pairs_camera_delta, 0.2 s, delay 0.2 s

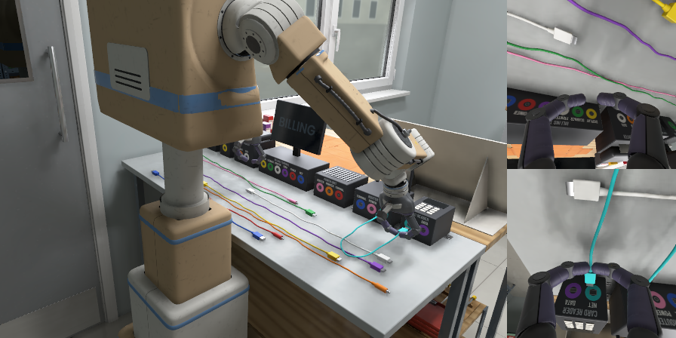R 393 182 1055, 23 85 48, -67 -22 71, 2, tips 0 -10 130, 0 8 131. L -14 -24 1418, 4 79 61, -90 -24 36, 15, tips 0 16 130, 0 -16 130. Base. Camera 1373, 2 -93 -36

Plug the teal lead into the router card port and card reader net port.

R: position x=+4 y=-6 z=+15 rotation rx=+0.0 ry=+2.5 rz=+0.3 grip=-2 thumb thumb_x=+0 thumb_y=+2 thumb_z=-1 index index_x=+0 index_y=-4 index_z=-2 | L: position x=+0 y=+0 z=+0 grip=+1 thumb thumb_x=+0 thumb_y=+0 thumb_z=+0 index index_x=+0 index_y=+0 index_z=+0 | base forward=+0 left=+0 turn_left=+0.0
